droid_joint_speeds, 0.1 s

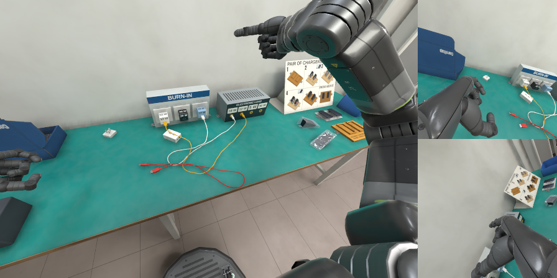R joints 101 62 -52 121 -133 90 -35, 537 -289 432, 86 45 -24, 41 -89 -18, 72, tips 15 -12 123, 15 105 124, 6 43 74, -10 40 66, -21 39 59. L joints 88 98 -80 130 81 -30 77, 439 288 190, 27 -74 -61, -94 -34 0, 29, tips 16 -17 107, 16 -77 108, 7 -44 74, -10 -40 66, -21 -40 60. Torso joints 213. Base. Head -19 39. Camera 133 -27 501, 66 -25 -71, -32 -95 4

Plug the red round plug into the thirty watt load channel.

[-0.13, -0.03, -0.09, 0.20, -0.08, -0.05, 0.01, 0.29, 0.002, 0.017, 0.009, -0.003, -0.062, 0.015, 0.000, 0.000, 0.000, 0.000, 0.000, 0.000, 0.000, 0.000, 0.000, 0.00, 0.00, 0.00, 0.00, 0.00, 0.00, 0.00, 0.70, 0.000, 0.000, 0.000, 0.000, 0.000, 0.000, 0.000, 0.000, 0.000, 0.000, 0.000, 0.000, 0.000, 0.000, 0.000, 0.000, 0.000, 0.000, 0.00, 0.00, 0.00]
